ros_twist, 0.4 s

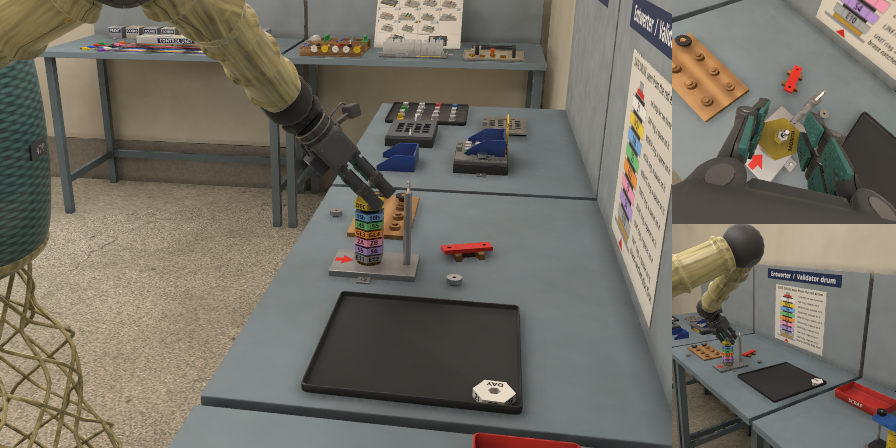R 766 61 149, 61 26 -75, 40 -92 0, 47. Base. Camera 799 -1257 591, -7 93 -36, 100 7 -1

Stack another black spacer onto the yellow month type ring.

twist: {linear: {x: 0.000, y: -0.002, z: -0.007}, angular: {x: 0.01, y: 0.00, z: -0.01}}
gripper: {position: 0.059}
cmd_vel: {linear: {x: 0.000, y: 0.000}, angular: {z: 0.000}}
